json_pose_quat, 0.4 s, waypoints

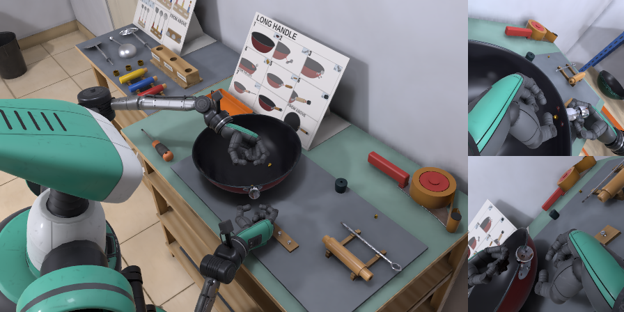R 509 71 69, 21 97 -15, 97 -23 -11, 9, tips 18 29 107, 18 63 108, 6 43 74, -10 40 66, -22 39 59. L 531 163 113, -22 -88 -42, -97 16 18, 7, tips 18 -31 106, 18 -63 108, 6 -43 73, -10 -41 65, -22 -39 59. Base. Camera 298 -659 952, 17 71 -68, 95 -30 -8
{"right": {"position": [0.509, 0.071, 0.069], "rotation": [0.438, -0.616, -0.442, -0.483], "gripper": 0.009, "thumb": [0.018, 0.029, 0.107], "index": [0.018, 0.063, 0.108], "middle": [0.006, 0.043, 0.074], "ring": [-0.010, 0.040, 0.066], "little": [-0.022, 0.039, 0.059]}, "left": {"position": [0.531, 0.163, 0.113], "rotation": [0.455, 0.581, -0.610, 0.289], "gripper": 0.007, "thumb": [0.018, -0.031, 0.106], "index": [0.018, -0.063, 0.108], "middle": [0.006, -0.043, 0.073], "ring": [-0.010, -0.041, 0.065], "little": [-0.022, -0.039, 0.059]}, "base": [0.000, 0.000, 0.000]}

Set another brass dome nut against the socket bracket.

{"right": {"position": [0.514, 0.042, 0.066], "rotation": [0.324, -0.590, -0.611, -0.416], "gripper": 0.008, "thumb": [0.018, 0.031, 0.106], "index": [0.017, 0.064, 0.108], "ring": [-0.010, 0.040, 0.065], "little": [-0.021, 0.039, 0.059]}, "left": {"position": [0.546, 0.181, 0.104], "rotation": [0.327, 0.563, -0.724, 0.226], "gripper": 0.008, "thumb": [0.018, -0.030, 0.106], "index": [0.018, -0.064, 0.108], "middle": [0.006, -0.043, 0.075], "ring": [-0.010, -0.041, 0.066], "little": [-0.021, -0.039, 0.060]}}
